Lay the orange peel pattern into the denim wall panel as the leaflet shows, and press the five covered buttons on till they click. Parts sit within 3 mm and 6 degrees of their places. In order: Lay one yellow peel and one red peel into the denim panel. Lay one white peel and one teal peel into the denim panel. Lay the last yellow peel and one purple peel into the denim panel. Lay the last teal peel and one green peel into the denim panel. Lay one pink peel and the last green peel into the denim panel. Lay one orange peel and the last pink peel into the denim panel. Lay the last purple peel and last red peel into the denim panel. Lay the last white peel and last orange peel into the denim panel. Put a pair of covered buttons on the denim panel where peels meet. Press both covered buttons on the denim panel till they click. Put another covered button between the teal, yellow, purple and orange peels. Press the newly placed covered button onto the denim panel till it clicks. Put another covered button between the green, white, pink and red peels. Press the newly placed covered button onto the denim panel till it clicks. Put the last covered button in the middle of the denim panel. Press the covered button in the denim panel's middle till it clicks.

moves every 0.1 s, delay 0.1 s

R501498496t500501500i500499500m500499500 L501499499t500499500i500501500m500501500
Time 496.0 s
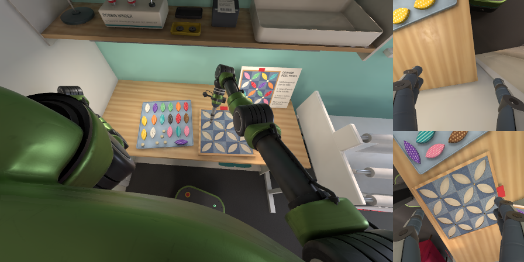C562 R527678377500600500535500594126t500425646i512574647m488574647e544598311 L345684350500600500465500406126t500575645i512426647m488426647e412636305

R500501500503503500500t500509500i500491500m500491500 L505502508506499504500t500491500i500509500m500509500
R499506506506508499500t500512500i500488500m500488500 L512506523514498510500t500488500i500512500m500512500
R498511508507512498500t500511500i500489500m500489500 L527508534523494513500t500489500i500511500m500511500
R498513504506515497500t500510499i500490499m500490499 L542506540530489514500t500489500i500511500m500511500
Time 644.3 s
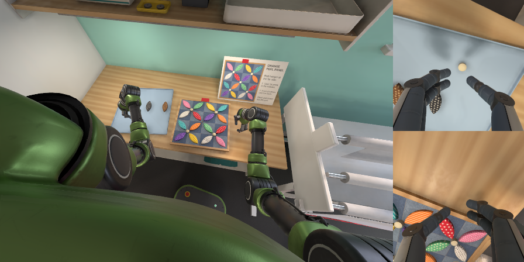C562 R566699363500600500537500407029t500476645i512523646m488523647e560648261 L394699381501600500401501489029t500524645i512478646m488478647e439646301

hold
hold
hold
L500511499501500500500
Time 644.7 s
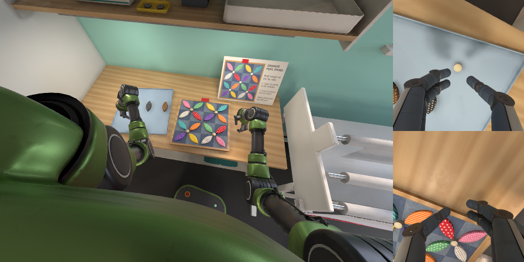C562 R566699363500600500537500407029t500476645i512523646m488523647e560648261 L392699381500600499401500486029t500524645i512478646m488478647e438646302

L500523498
L500532498
L500531498
L500525499
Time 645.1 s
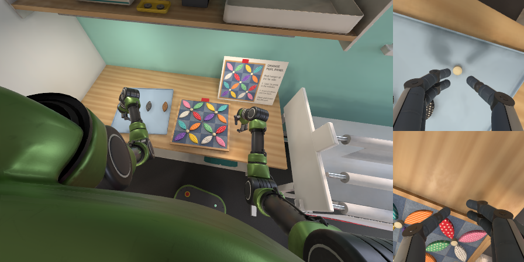C562 R566699363500600500537500407029t500476645i512523646m488523647e560648261 L392706381500600500401500486029t500524645i512478646m488478647e438646302

L501517499
L501510499
hold
hold
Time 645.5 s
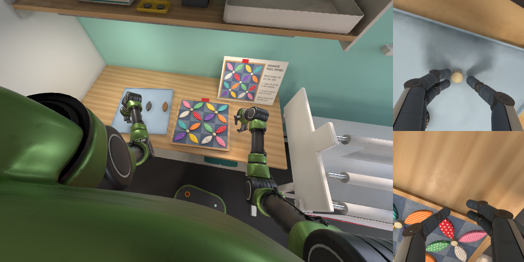C562 R566699363500600500537500407029t500476645i512523646m488523647e560648261 L392714381500600500401500486029t500524645i512478646m488478647e438646302

L500499499
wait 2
Lt500495500i500504500m500505500
L501499499
Li500504500m500505500
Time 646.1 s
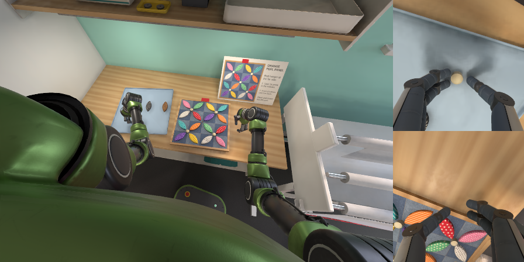C562 R566699363500600500537500407029t500476645i512523646m488523647e560648261 L392714381500600500401500486027t500523645i512478646m488479647e438646302

Lt500495500i500504500m500505500
Li500504500
Lt500495498i500504499m500505498
Lt500489495i500508497m500509496
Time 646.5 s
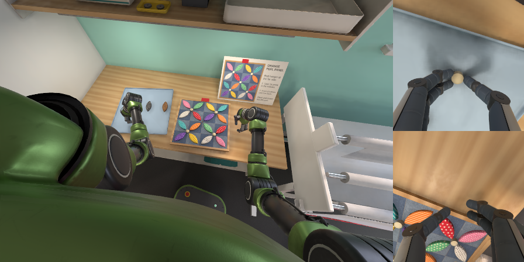C562 R566699363500600500537500407029t500476645i512523646m488523647e560648261 L392714381500600500401500486017t500517646i512483646m488484647e438646302

Lt500486494i500511496m500512495
L500494499t500488495i500509496m500510496
L500485499t500487495i500510496m500511496
L510475499501503500500
